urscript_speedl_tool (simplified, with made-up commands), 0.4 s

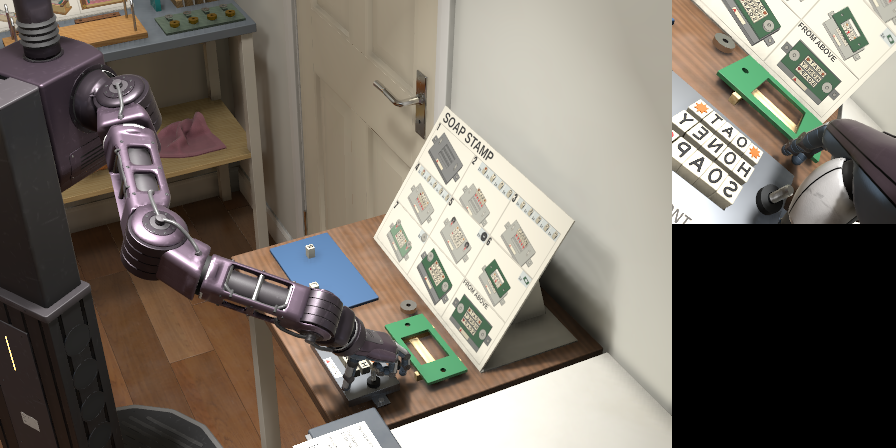R 33 1107 1158, 0 100 1, 91 0 41, 81, tips 13 -9 104, 20 88 105, 5 88 106, -9 34 55, -18 33 49. Base. Camera 1140, -1 57 82, 100 3 0

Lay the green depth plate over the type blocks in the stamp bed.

speedl(in_tool([0.037, 0.101, -0.104, 0.00, 0.00, 0.00]), a=5)
rq_move(0)
set_thumb([0.000, 0.000, 0.000])
set_index([0.000, 0.000, 0.000])
set_middle([0.000, 0.000, 0.000])
set_ring([0.000, 0.000, 0.000])
set_little([0.000, 0.000, 0.000])
set_base([0.000, 0.000, 0.000])
